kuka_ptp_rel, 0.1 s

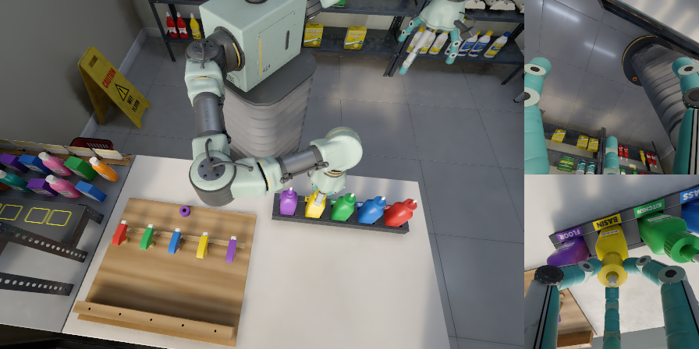R joints 90 42 -89 107 -125 111 -140, 478 -199 177, -1 0 -100, 98 -18 -1, 29, tips 0 -21 146, 20 12 146, -20 12 146. L joints 127 38 -99 98 -104 125 -74, 452 200 415, 0 0 -100, 0 -100 0, 142, tips 0 82 147, 71 -41 147, -71 -41 147. Torso joints 454. Base. Camera 581 -548 879, -34 34 -88, 72 69 -1

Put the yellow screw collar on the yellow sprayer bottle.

R: GRIP(14.5)
